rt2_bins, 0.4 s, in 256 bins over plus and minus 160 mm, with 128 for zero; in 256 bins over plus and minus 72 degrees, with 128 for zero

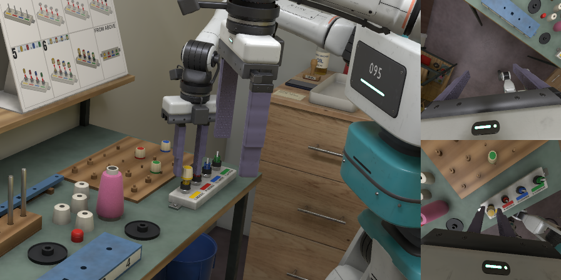R 434 -225 78, 0 0 -100, -98 -19 0, 35. L 497 290 342, 0 0 -100, 0 -100 0, 128. Camera 775 1157 696, -25 -90 -36, -97 23 11

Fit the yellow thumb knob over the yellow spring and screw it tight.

0 128 128 128 128 128 130 255 128 128 128 128 128 128 0
